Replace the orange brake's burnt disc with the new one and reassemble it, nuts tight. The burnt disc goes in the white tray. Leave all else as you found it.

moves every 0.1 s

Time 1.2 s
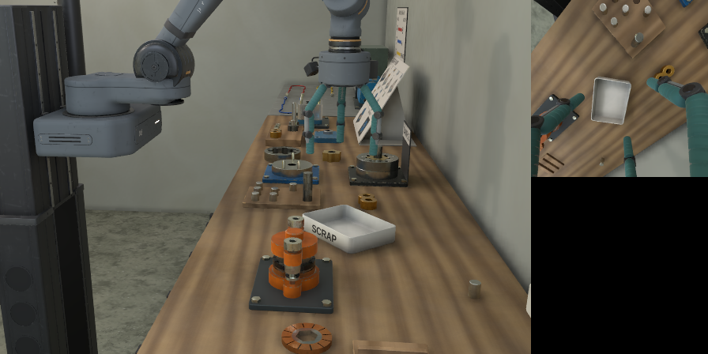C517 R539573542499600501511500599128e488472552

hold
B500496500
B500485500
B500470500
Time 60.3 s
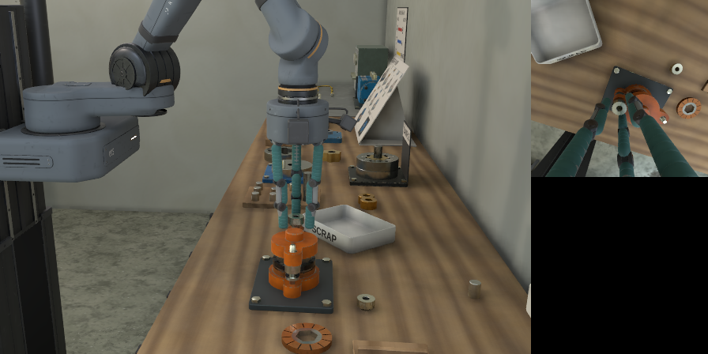C517 R513589484500600501578501438035e478473506

R500500500500557501500
R500500500499556501500
R500500500499556500500
R500500500500556500500
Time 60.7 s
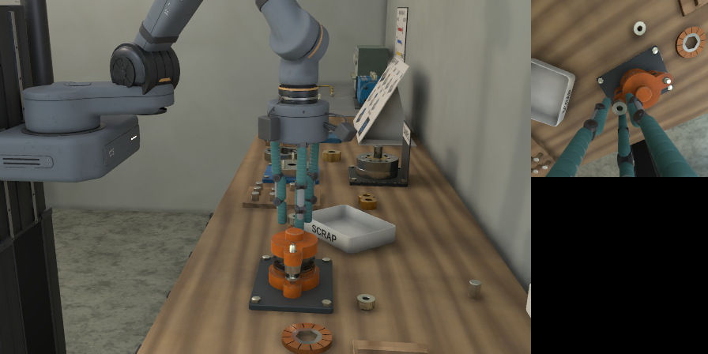C517 R513589484500600501503501400035e478474508

R500500500500556500500
R500500499500553500500
R500500500500533500500
hold
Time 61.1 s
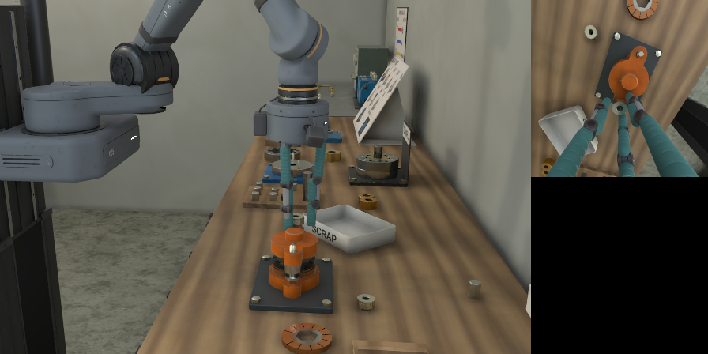C517 R513589484500600501445501417035e478475509

R500500500499501500500
hold
hold
R500500500500496500465
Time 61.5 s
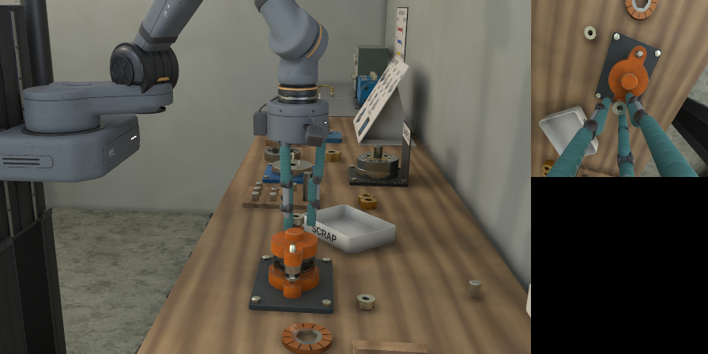C517 R513589484500600500445500416035e478475509

R500500500500489500500
R500500500500471500500
R500500500500452501500
R500500500500444501500
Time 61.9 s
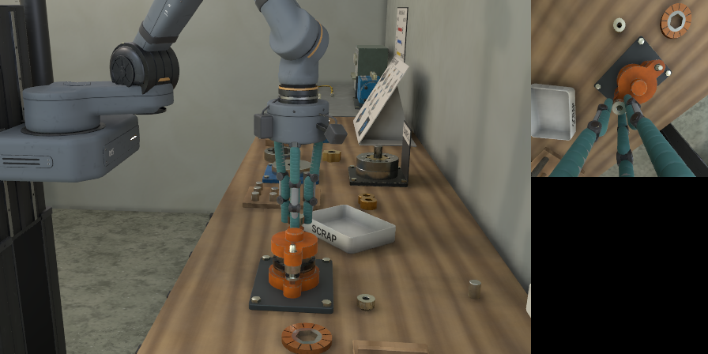C517 R513589484499600500495500400027e478474509

R500500500500444500500
R500500500500444500500
R500500500500443500500
R500500500501443500500
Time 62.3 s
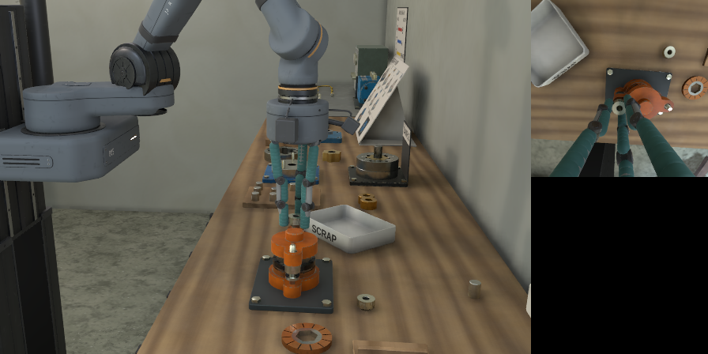C517 R513589484500600500573500432026e478473507

R500500500500443500500
R500500500500443500500
R501500500500444500500
R501500500500444500500
